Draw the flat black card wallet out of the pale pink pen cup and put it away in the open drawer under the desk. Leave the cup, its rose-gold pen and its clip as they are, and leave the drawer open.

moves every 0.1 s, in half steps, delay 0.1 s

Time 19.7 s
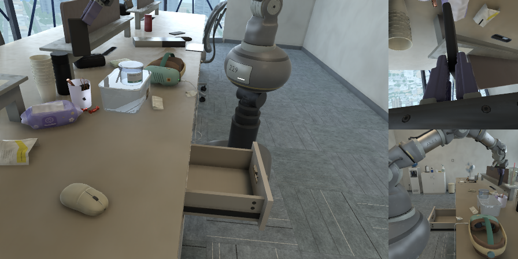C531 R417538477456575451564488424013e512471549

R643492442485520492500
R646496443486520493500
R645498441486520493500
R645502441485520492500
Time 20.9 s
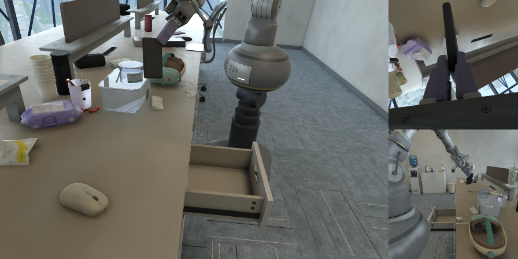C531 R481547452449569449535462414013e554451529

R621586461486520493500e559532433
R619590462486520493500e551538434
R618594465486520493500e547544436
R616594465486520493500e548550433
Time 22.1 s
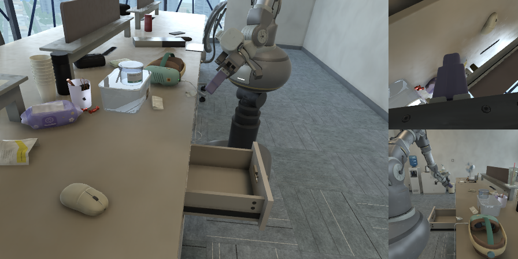C531 R516575441443565450514447416000e570465509

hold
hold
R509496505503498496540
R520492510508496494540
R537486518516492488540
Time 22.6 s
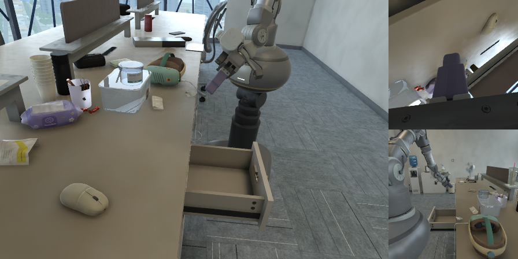C531 R517575441444566450514448416000e570464510

R552482526523490483540
R563480530528488480540
R568480532529486477540
R574476531530484475530e663506503
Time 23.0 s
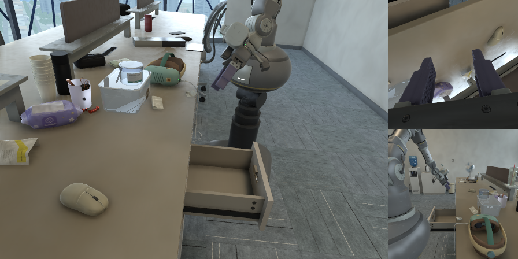C531 R525573446453577457514459410073e580459513

R581470531529482473500e672520504
R585464535532482474500e653522510
R586462542536482472500e615514519
R585464544538484473500
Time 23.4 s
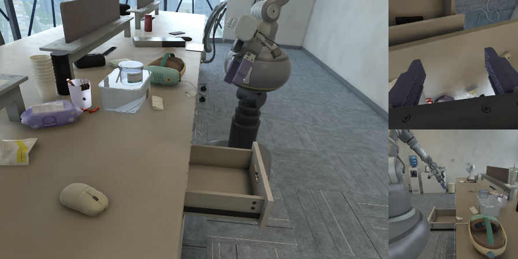C531 R538568451469589466519471406082e602461515

R584466547538484473500
R584466547538484473500
R584466547538482473500
R578470543536484474500
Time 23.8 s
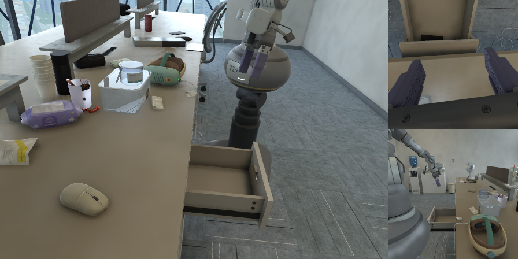C531 R551563457484597482524486404082e609460519

R569472538533484476500
R555478532526488481500
R541482525520490486500
R527488516514494491500
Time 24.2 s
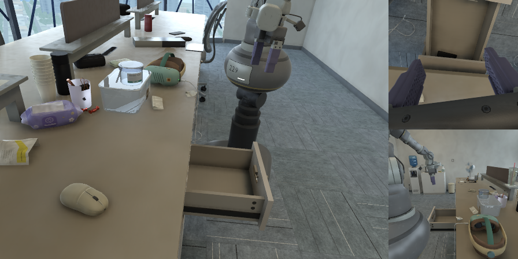C531 R560559463496600496531497405082e610458521

hold
hold
hold
hold
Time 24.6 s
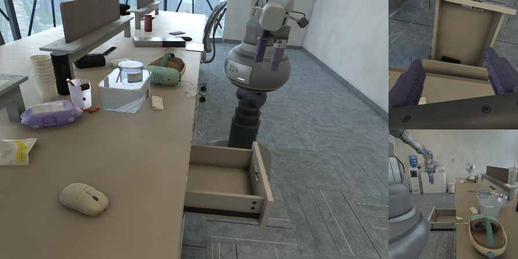C531 R562558464498600499532500405082e610458521

hold
R500508500e503510496
R500522500e503524496
R501540502e503542496
R501556502e500554496
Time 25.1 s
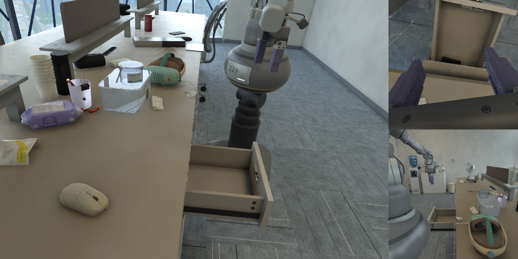C531 R562561464498600499532500405082e610460521

R499564503e500560496
R500566500e499562494
R500560500e498560496
R500560500e499560498
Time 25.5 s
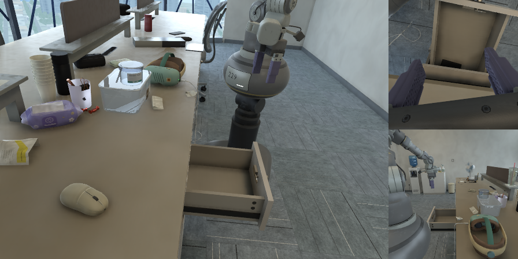C531 R562571464498600499532500405082e610469520

R500556500e498558501
R500558500e498560501
R500560500e500562500
R500560500e500562500
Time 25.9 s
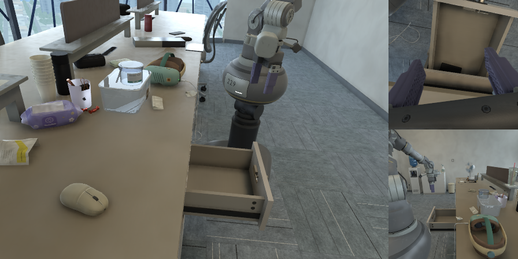C531 R562580464498600499532500405082e610478520

R500554500e501560502
R500540500e500550504
Re500532504
hold
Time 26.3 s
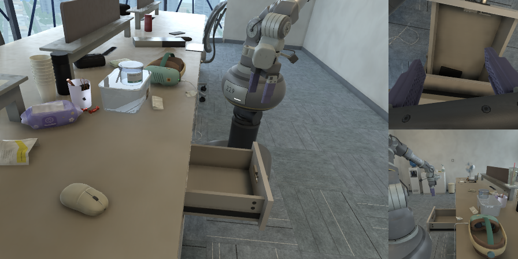C531 R562587464498600499532500405082e610486521

hold
hold
R493510499503496501460
R486522498504490503460
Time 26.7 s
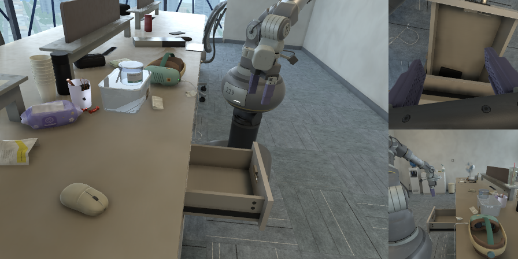C531 R562587464498600499532500405082e610487521

R472540493508480507460
R462554489511470510500
R453566484513462514460
R447574481516458515460
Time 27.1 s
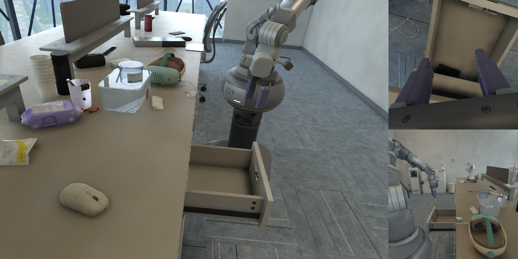C531 R557594462493600504544506410042e608492515

R443580482517456517460
R442582481516456519460e491576442
R442582481516454519464e492578446
R441580479516454519500e491578449
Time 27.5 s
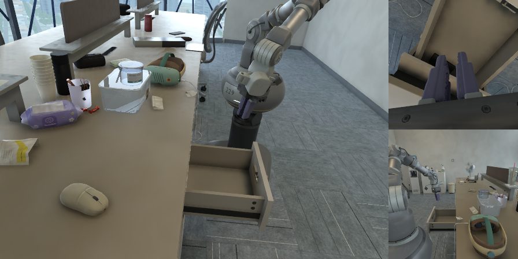C531 R548607459482598510562519424000e606503506

R441580479517454517500e489578452
R441580479517454517500
R441580479515454517500
R441580477515454517500
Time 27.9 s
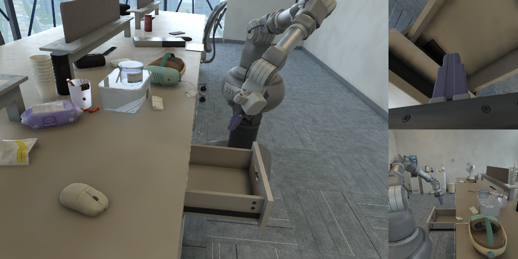C531 R540619456471595513576531443000e604515499

R441580477515454517500
R441580479516456519500
R443580482516456519500
R447580485515456517500
